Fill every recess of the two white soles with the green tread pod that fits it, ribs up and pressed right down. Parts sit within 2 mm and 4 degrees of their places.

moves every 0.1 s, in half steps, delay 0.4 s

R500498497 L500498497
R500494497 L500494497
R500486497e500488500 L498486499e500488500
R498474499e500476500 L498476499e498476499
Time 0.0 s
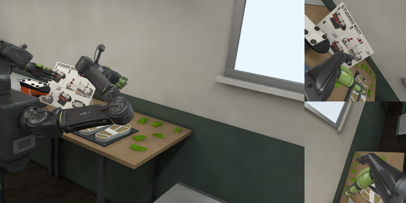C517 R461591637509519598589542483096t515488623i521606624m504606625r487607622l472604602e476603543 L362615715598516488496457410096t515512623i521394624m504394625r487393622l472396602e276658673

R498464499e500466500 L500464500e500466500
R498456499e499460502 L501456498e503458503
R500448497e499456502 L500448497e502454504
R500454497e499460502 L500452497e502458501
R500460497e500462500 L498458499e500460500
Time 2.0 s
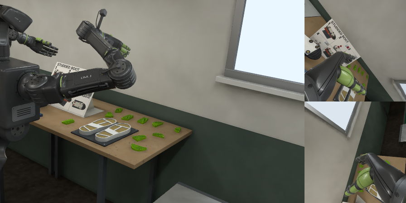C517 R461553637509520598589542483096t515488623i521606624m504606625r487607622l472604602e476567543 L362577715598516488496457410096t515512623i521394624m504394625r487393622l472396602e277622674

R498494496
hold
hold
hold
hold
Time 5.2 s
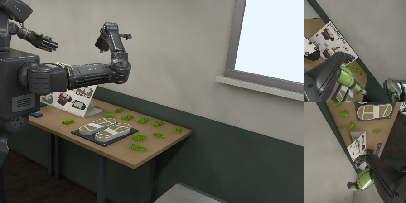C517 R437560702480486597472596508062t515509624i524586625m506585625r490540566l479539560e469574587 L362571715598516488496457410096t515512623i521394624m504394625r487393622l472396602e276614673

R518490541508512582500
R528494539509514580500
R536498535506516580500
R544504529506518580500
R546510523507518573500
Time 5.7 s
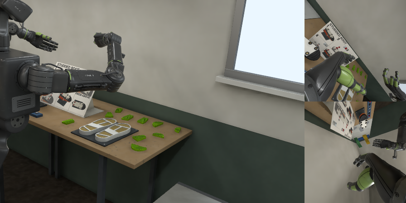C517 R436557718507471596414547521062t515508625i524586625m506585625r490540566l479539560e461588599 L362571715598516488496457410096t515512623i521394624m504394625r487393622l472396602e276614673

R545514514506516559500
R541514510505514554500
R542518509505516554500
R549526507506518559500
R563538503505522566500
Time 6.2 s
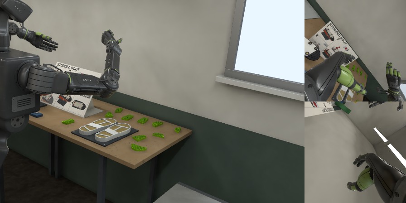C517 R448559727540483590410477536062t515508625i524586625m506585625r490540566l479539560e454597604 L362571715598516488496457410096t515512623i521394624m504394625r487393622l472396602e276614673

R567556501505526572500
R568568496506530575500
R567580491504532576500e479528513
R564586483504532573500e480528512
R557590475505536569500e475534511
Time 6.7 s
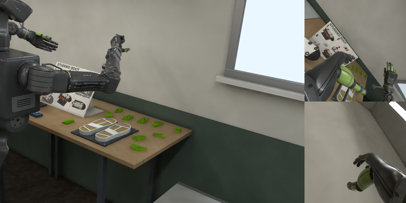C517 R464569729558508581445431547062t515508625i524586625m506585625r490540566l479539560e456591603 L362570715598516488496457410096t515512623i521394624m504394625r487393622l472396602e276614673

R550598468504538568500
R539600465505538563500
R530602460503538559500
R523602454500540557500
R515602447499542554500
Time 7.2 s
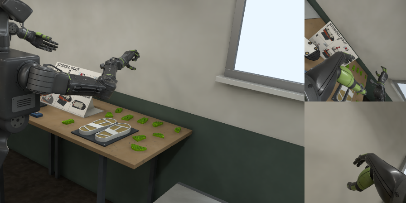C517 R482594725562548562518414548062t515508625i524586625m506585625r490540566l479539560e451600606 L362570715598516488496457410096t515512623i521394624m504394625r487393622l472396602e276614673

R506600445498544550500
R499598442496544549500e474516510
R490594437494544545500
R484592432493546543500
R472586430490546541500
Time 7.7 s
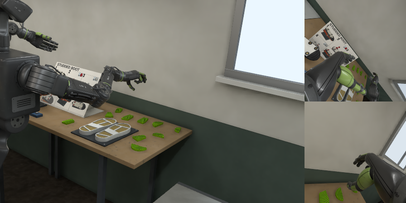C517 R488624712547578542575440527062t515508625i524586625m506585625r490540566l479539560e444610607 L362570715598516488496457410096t515512623i521394624m504394625r487393622l472396602e276614673

R466582425487546538500
R457574423485548537500
R454564423482546534500e480502509
R455550435483538527500e489496507
R465534445483532520500e495492506
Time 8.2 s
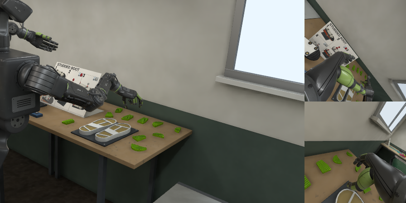C517 R482651694524595521597478491062t515508625i524586625m506585625r490540566l479539560e438617609 L362570715598516488496457410096t515512623i521394624m504394625r487393622l472396602e276614673

R475520461489522514500e496494507
R485508477494512508500
R495502488
R499498494499500502500
hold
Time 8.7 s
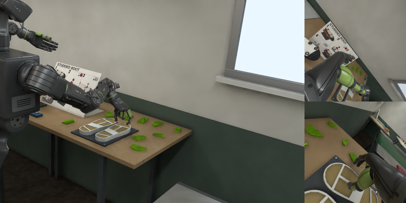C517 R470666676503600502590499457062t515508625i524586625m506585625r490540566l479539560e434619609 L362571715598516488496457410096t515512623i521394624m504394625r487393622l472396602e276614673

hold
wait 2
R501496496
hold
R502496494
hold
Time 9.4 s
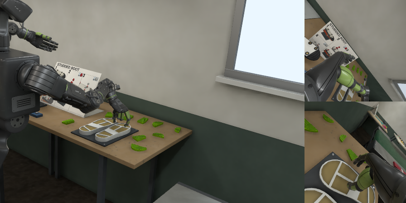C517 R468667674500600500589500454062t515508625i524586625m506585625r490540566l479539560e434619609 L362571715598516488496457410096t515512623i521394624m504394625r487393622l472396602e276614673

hold
hold
R500498497 B503501500
B509505500
B518510499
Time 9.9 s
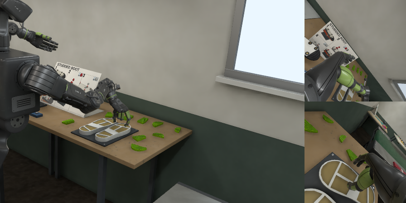C517 R468667674500600500589500454062t515508625i524586625m506585625r490540566l479539560e434620609 L362571715598516488496457410096t515512623i521394624m504394625r487393622l472396602e276614673

B528514498
B536518498
B542522498
B546525498
B550526497
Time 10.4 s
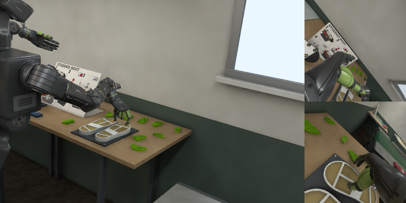C517 R469666679500600500589500454062t515508625i524586625m506585625r490540566l479539560e434619614 L363570720598516488496457410096t515512623i521394624m504394625r487393622l472396602e276614677

B552526497
B551526497
B549526498
B545524498
B540521498
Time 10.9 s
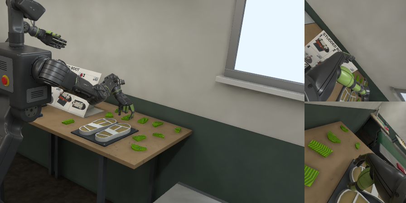C517 R473666707500600500588500453062t515508625i524586625m506585625r490540566l479539560e437619639 L367570749598516487495457410096t515512623i521394624m504394625r487393622l472396602e280614705

B534517498
B526513498
B517509499
B508505500
hold
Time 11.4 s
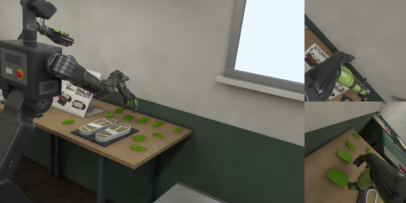C517 R477667734500600500588500452062t515508625i524586625m506585625r490540566l479539560e441620667 L371571778598516486494457410096t515512623i521394624m504394625r487393622l472396602e284614734

hold
hold
hold
hold
hold
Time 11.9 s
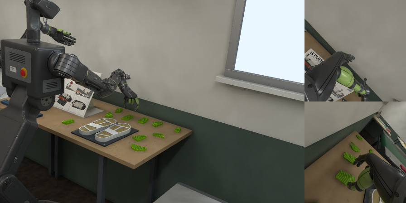C517 R478666740500600500588500452062t515508625i524586625m506585625r490540566l479539560e443620676 L372570784598516485494457410096t515512623i521394624m504394625r487393622l472396602e285613744

hold
hold
hold
R500502497
R500506497
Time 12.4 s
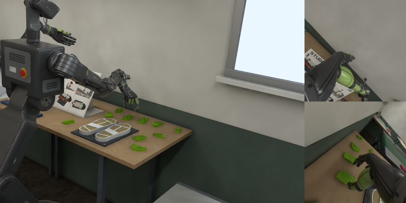C517 R478667741500600500588500452062t515508625i524586625m506585625r490540566l479539560e442619677 L373571784598516485494457410096t515512623i521394624m504394625r487393622l472396602e285614744

hold
hold
hold
R488514498
R477532502e489498507
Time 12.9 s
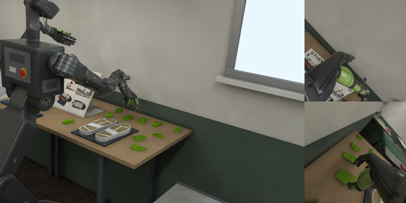C517 R478668741500600500588500452062t515508625i524586625m506585625r490540566l479539560e442620677 L373571784598516486494457410096t515512623i521394624m504394625r487393622l472396602e285614744

R483544502e491494508
R496546499e491494508
R500536497e492494509
R501522496e494494508
R500516497e494492508
